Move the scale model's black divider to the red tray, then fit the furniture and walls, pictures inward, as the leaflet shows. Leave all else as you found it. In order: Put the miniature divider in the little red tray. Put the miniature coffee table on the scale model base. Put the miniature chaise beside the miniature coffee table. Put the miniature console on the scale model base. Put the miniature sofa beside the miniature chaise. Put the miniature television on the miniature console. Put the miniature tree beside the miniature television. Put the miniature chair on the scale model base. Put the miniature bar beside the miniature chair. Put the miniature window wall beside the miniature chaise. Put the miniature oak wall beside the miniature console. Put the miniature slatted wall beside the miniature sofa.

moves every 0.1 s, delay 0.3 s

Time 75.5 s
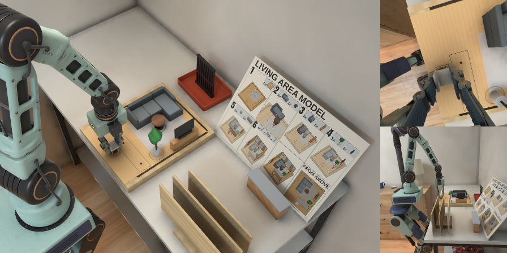C552 R443768440494599510579499561031e421624396

R500492499
R501480499
R502464499
R503450498
R513447494498500499500
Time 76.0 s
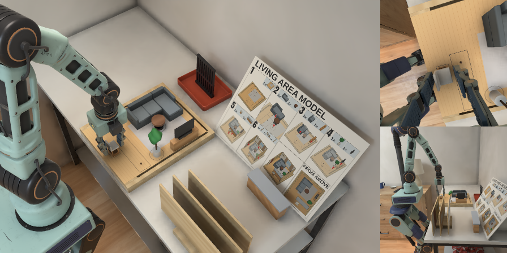C552 R443765439494599510579499561045e419623392

R530455489497501498500
R546467485496501498503
R555480482495501497500
R560489481494501496503
R561495481493501496500
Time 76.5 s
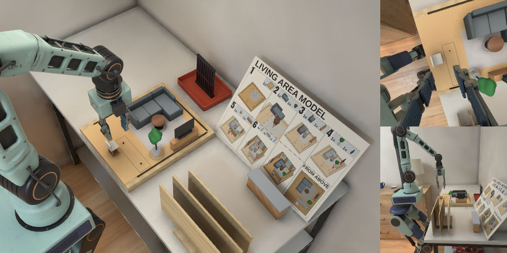C552 R455741435497600507580498561047e410621376

R562499481493501496500
R562502481494501495500
R563504480494501494505
R562505480493502494500
R562507481493502494503
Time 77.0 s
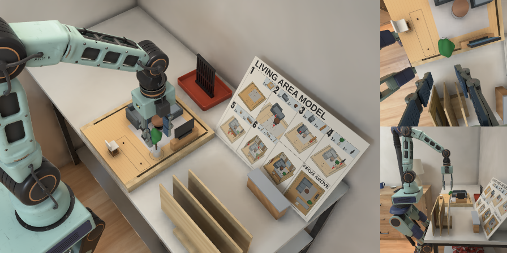C552 R484737426502600497581500559050e418622385

R562509481493501494500
R561511481494501495500
R562512480494501495500
R561514480494501495504
R561516480494501494500
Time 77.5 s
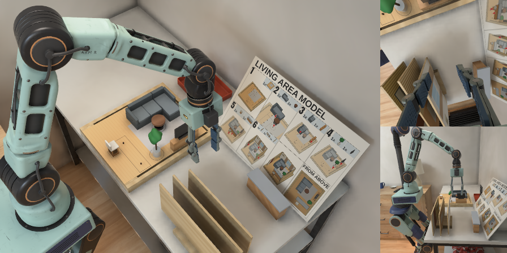C552 R520741414511598484582500557057e440629400

R558520481494501495500
R557524481495501495500
R549527483496500496503
R536528486497500497500
R521522492498500497500
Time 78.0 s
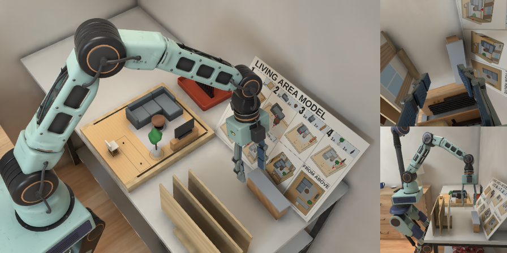C552 R551750404517595473584501555061e462644408

R508512496
hold
R500501500
hold
R501509499
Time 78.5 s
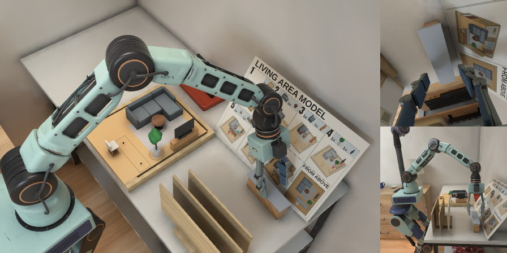C552 R561759399520593470584500555064e471653409

R502523497e507511505
R503527496e509513506
R502519498
R501509499
hold
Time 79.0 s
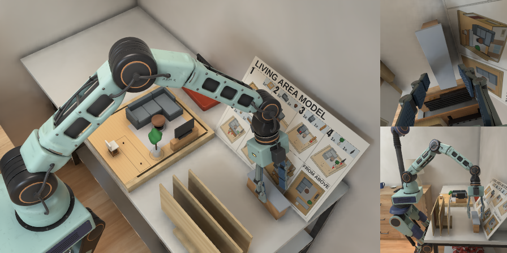C552 R562766398520593470584500555064e473656411

hold
R500499500500499500460
R500500500500499500460
R500500500500500500460
R500500500500500500460
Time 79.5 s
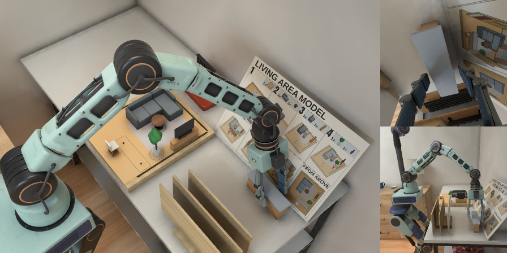C552 R562769398520593470583500555061e474657411

R500500500500500500490
R500500500500500500490
R500500500500500500490
hold
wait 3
R499488500500503500500
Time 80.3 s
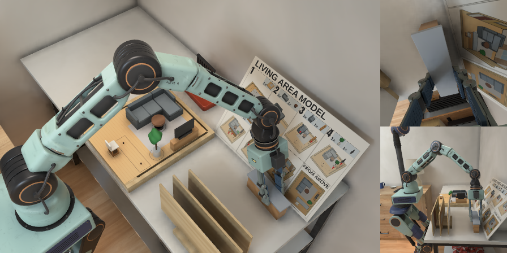C552 R562769398520593470583499555041e474657411

R497475500500507500500
R491462504500514500500
R483457506500520500500
R476456510500525500500
R471460511500527501500
R468465512500528501500
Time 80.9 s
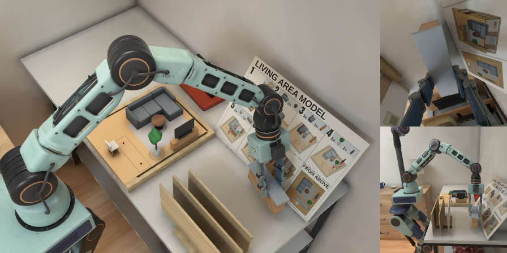C552 R558755400515593467592499538041e469652412

R466469513499528501500
R465473514499528501500
R465475514500529501500
R464477514500530501500
R464479514500530501500e487494505
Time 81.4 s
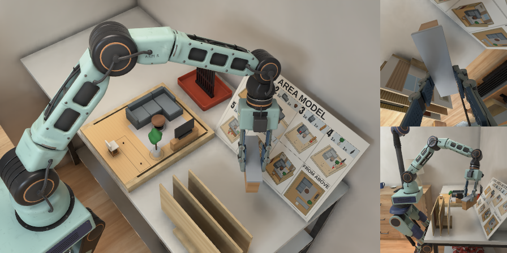C552 R541736406497593465599499488041e461647415

R464481514500530501500
R464483514500529501500
R464484514500529501500
R463485515500530501500
R463487515500530501500
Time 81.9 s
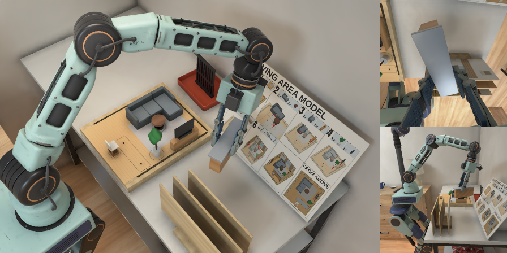C552 R522726414478594472579500438041e453642416

R464488515500530501500
R463489515500530501500
R462490515500529500500
R462491515500529500500
R461493516500529501500
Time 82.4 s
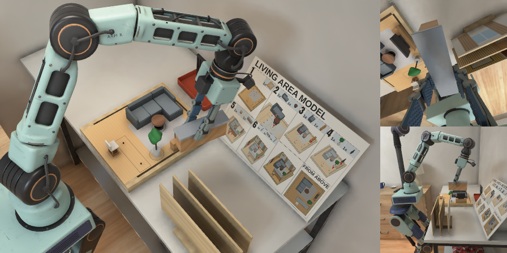C552 R502719422466593488534500406041e442634412

R461495516500529501500
R460497517500529501500
R459500517501528500500
R458504518501528500500
R458509517500527501500
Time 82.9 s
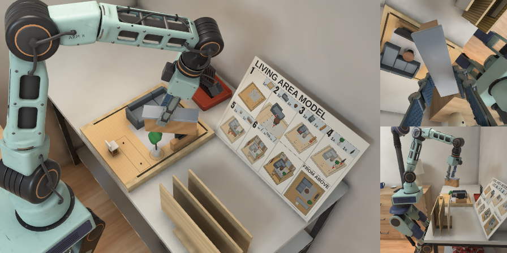C552 R481716431465593507480500402041e426625400

R459516517500527501500
R464528515500526500500
R471539511501525500500
R484549507501518500500
R494555503500511500500
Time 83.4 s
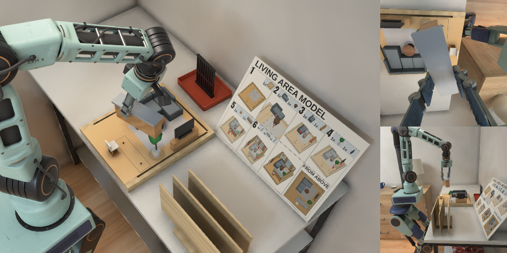C552 R459724440472593524435500424041e415621377

R500555501499506500500
R501549499
R502535498
R502521499e506506526
R501510499
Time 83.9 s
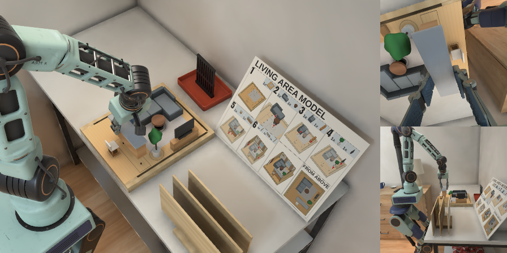C552 R454751443477593529421499439041e419622392

hold
hold
hold
R501503500
R501505500
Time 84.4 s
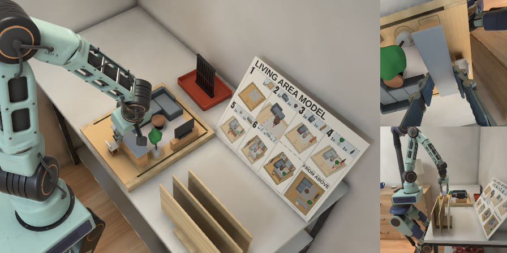C552 R455757442477593529421500439041e421624399

R501505500
R500504500
R500504500
R500504500
R500504500
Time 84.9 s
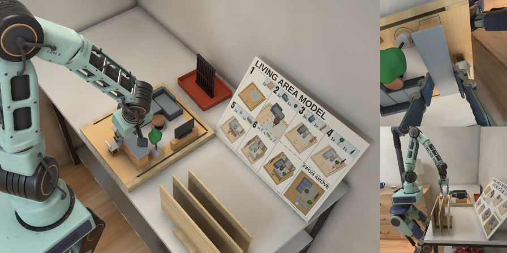C552 R455760442477593529421500439041e422625401

R500504500
hold
R500501500
hold
hold
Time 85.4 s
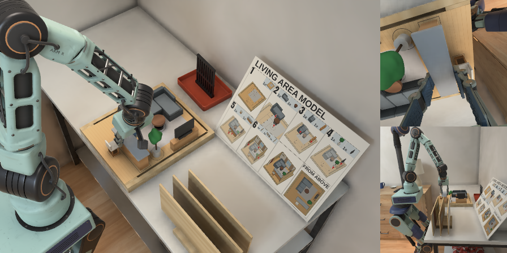C552 R455761442477593529421500439041e423625403

R500501500500500500511
hold
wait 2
R501493499
R503480498
R504465495
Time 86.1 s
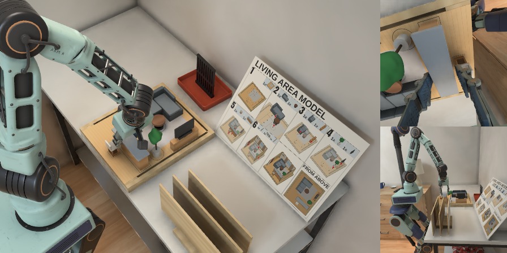C552 R455762442477593529421500439052e423626403

R505451493
R513449486498500499497
R526456476493500495500
R536469467489500492495
R542479462486500490500
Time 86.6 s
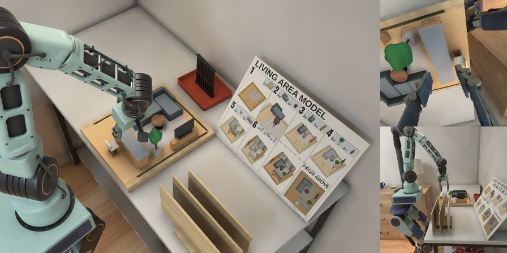C552 R457745440478593529421501439052e417621382

R546487460484500489496
R547492460483500488500
R547495459483500487496
R547498458483500486500
R547500459483500487496
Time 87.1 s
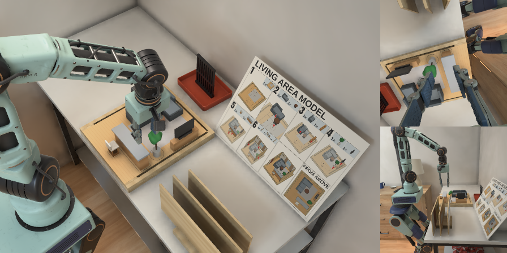C552 R475732423492599511421501439041e415621375

R547502460483500487500
R547506459483500487496
R546509460485499488500
R541513464488499490500e517509535
R531518472491500492500
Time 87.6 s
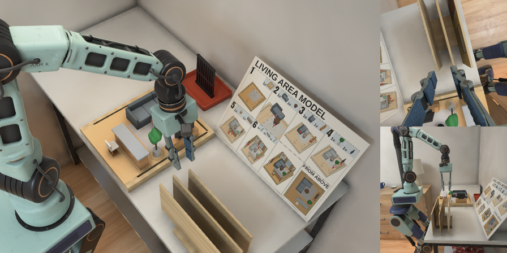C552 R503731399517596478421500439032e420622387

R519516483494500495500
R508509491
hold
R500500500499499499500
R500500501
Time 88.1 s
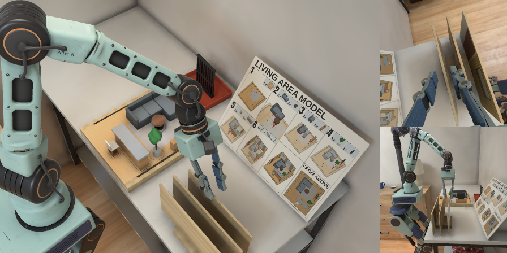C552 R519738384529588463421500439030e428626401

hold
hold
R502514496
R504528493
R505531494
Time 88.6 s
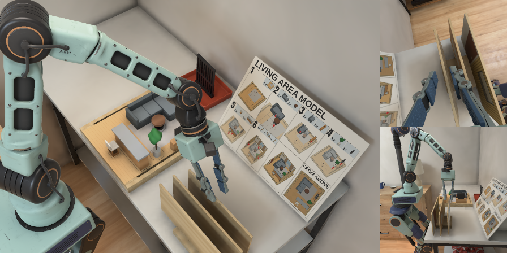C552 R519738384530588462421500438030e427626401

R504524496
R502515497
R501507498
R500503499
R500501500
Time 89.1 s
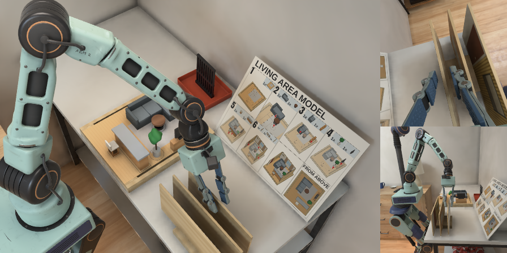C552 R521750381530588462421500439030e435631410

hold
R500500500500500500471
R500500500
hold
hold
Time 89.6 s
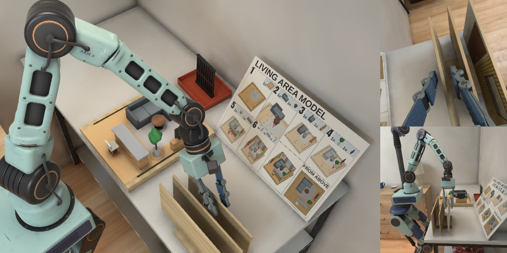C552 R521752381530588462421500438030e436631410

hold
hold
hold
hold
R500496500
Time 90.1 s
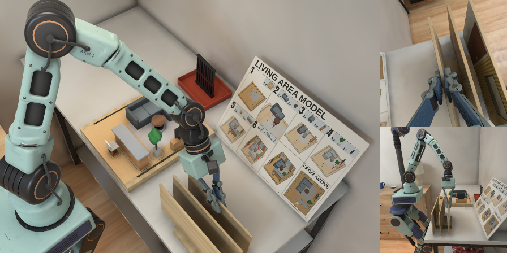C552 R521752381530588462421500438005e436631410

R500490500
R500480501500498500500
R500471504500494500500
R498462512500486500500
R496459521500478500500
R495463529500474499500
R495469534500472500500
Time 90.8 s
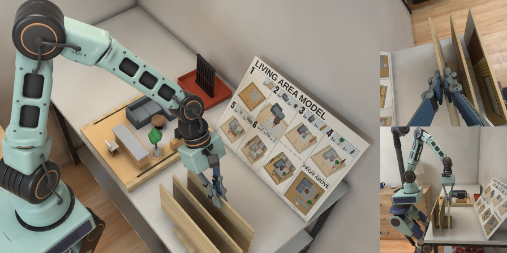C552 R521744382531588464424500435005e431628404

R494475535499472500500
R494477537500471500500
R493480536500471500500
R493483536500470500500
R493485537501470500500
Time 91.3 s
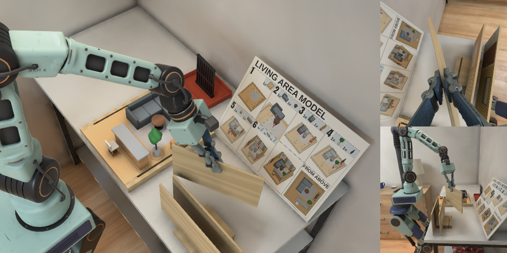C552 R518724399546587484467500405005e415621376

R494486536501471500500
R494487535500470500500
R493489536500469499500e509503483
R493490535501470499500e514504483
R493491535501470500500e518504486
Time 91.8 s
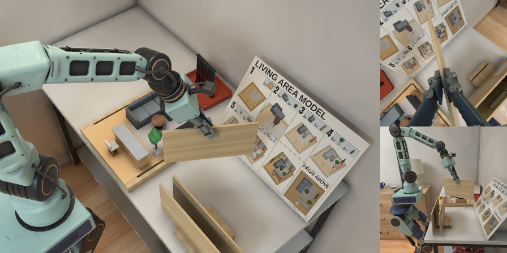C552 R515715419548587512523501403005e414622365

R493492536500470500500e524505489
R493493536500470499500
R492494536501470499500
R492495537501469500500
R492497538501469500500
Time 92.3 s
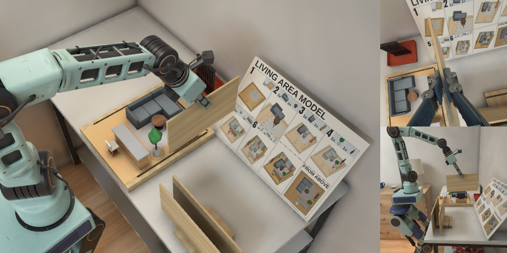C552 R511711438534587536571501430005e425625358

R492499538501470500500
R491501538501471499500
R491504539501471499500
R491507540501470500500
R491511540501471500500
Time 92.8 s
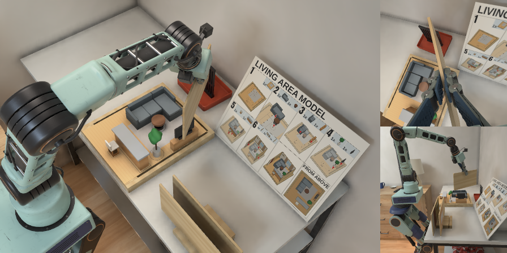C552 R507709456512586549597501475005e446632354

R491518538501472499500
R491525535501473499500
R494536528501474500500
R496544520501476500500
R498547511501484500500
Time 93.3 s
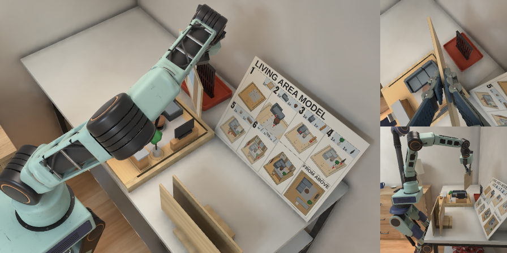C552 R502716479482586547594501535005e478653369

R499545503501493499500
R499533500501498499500
R500520499500500500500
R500509499
R500503500
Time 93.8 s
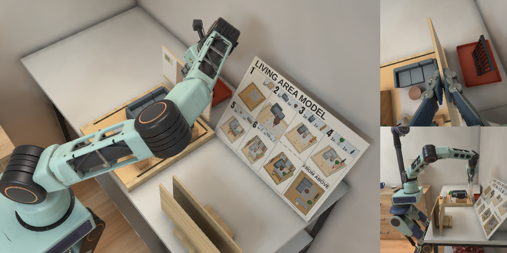C552 R500740487468586540579501562005e490670377

hold
hold
R498501498
R496502497
R497503497
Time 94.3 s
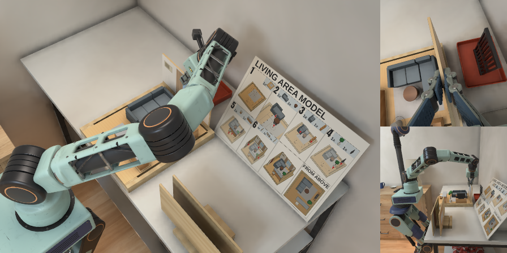C552 R500744486468586540579501562005e490671378

R498503498
R499504499
R499504500
R500504500
R500504500
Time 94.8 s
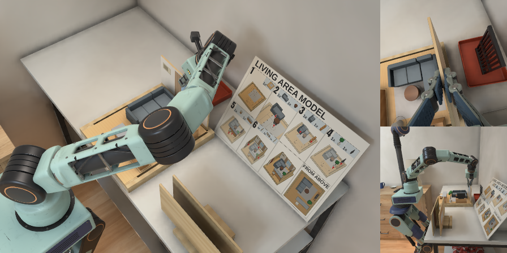C552 R499745485468586540579501562005e490671376

R501503498
R502502497
R501502499499500499500
R500504501498500499500
R499505502498500498500
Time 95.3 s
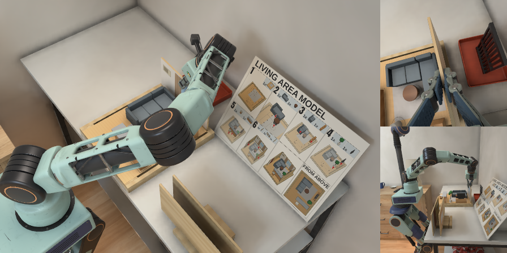C552 R499747485468586540579501562005e491672376

R499505502
R499505501499500499500
R499506501
hold
hold
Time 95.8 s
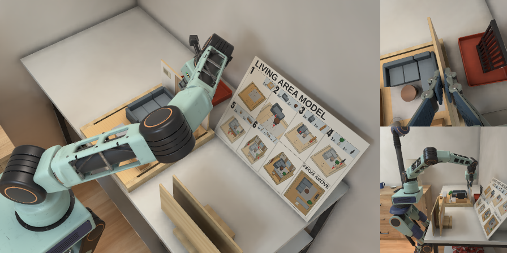C552 R499750486469587538579501562005e491671378

hold
R500502500500500500518
hold
hold
hold
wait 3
